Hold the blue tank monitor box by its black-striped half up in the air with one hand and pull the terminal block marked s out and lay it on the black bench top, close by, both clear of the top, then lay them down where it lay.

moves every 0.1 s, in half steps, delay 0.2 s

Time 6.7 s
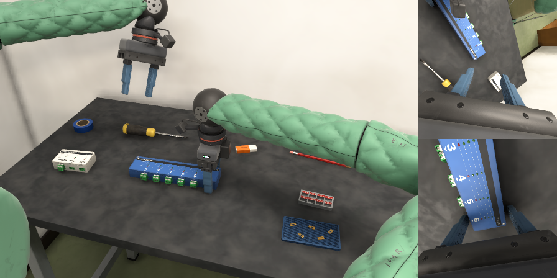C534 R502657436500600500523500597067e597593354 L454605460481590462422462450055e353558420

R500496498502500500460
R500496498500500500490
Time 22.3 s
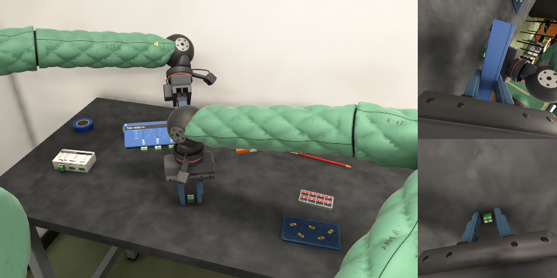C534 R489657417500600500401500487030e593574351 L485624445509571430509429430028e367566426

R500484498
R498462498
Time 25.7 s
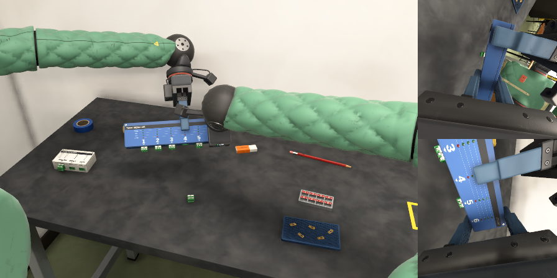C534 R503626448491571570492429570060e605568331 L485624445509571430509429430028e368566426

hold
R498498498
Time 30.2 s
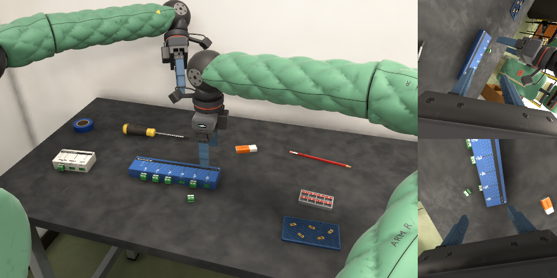C534 R500631430500600500523500597080e591560344 L482608470509571430510429430055e379566426

hold
hold
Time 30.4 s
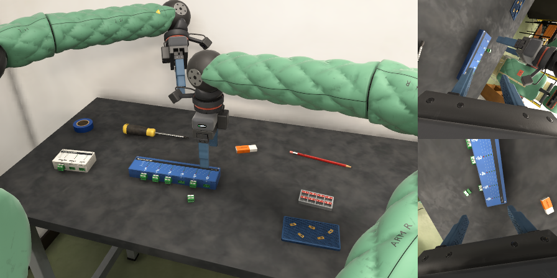C534 R500631430500600500523500597080e591560344 L482608470509571430510429430055e379566426

hold
hold
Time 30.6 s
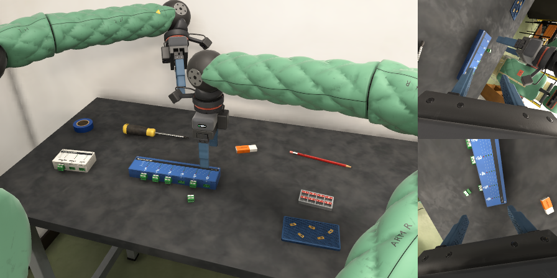C534 R500631430500600500523500597080e591560344 L482608470509571430510429430055e379566426

done
